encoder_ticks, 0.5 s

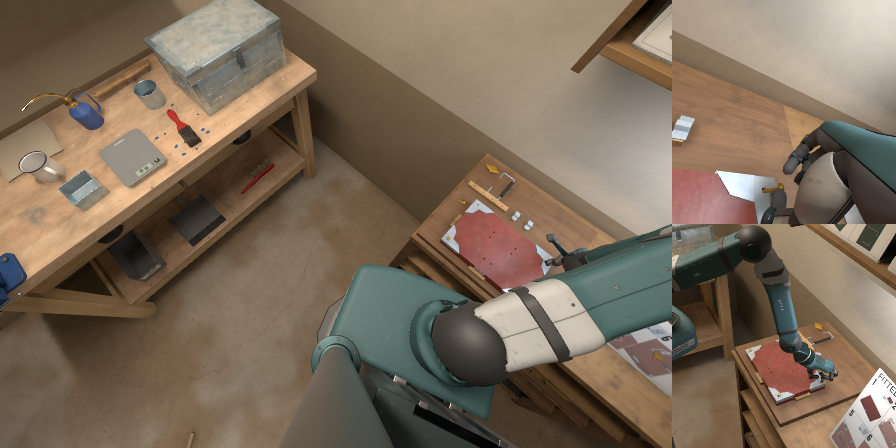R joints 44 57 111 -27 10, 458 -357 72, 10 5 -99, 61 -79 2, 11, tips 17 29 107, 17 66 108, 6 43 74. Torso joints 821. Camera -9 196 907, 33 15 -93, 41 -91 0
2550,2702,3313,1739,2164,11,17,29,107,17,66,108,6,43,74,821

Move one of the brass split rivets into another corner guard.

2550,2739,3317,1664,2245,11,18,28,107,18,66,107,6,43,74,821
